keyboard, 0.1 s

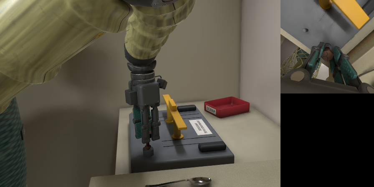R -5 313 710, 0 100 0, 45 0 -89, 27. Base. Camera 380, -2 27 96, 100 8 0

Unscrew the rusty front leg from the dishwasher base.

> d1 q11 x27
